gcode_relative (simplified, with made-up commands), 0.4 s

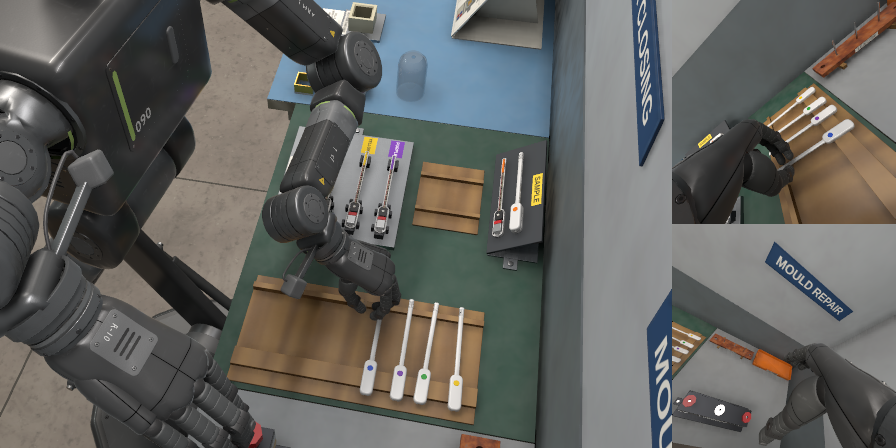R 311 -384 494, 0 0 -100, 100 0 0, 96, tips 15 -12 123, 21 106 124, 4 106 125, -13 107 122, -28 104 102. L 353 12 52, 3 1 -100, -99 -16 -3, 7, tips 15 -37 123, 23 -58 125, 6 -59 124, -10 -41 63, -21 -39 57. Base. Camera 532 -590 1102, -22 56 -80, 93 36 0

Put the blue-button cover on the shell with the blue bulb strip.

T2 G91 G1 X19.9 Y-28.8 Z-13.4 A0.4 B-0.3 C0.0 S14.7
T2 M100 (thumb) 0.0 1.6 1.5
T2 M100 (index) 0.0 -1.7 0.2
T2 M100 (middle) 0.0 -2.3 0.6
T2 M100 (ring) -0.1 -0.1 1.7
T2 M100 (little) -0.1 0.0 1.4
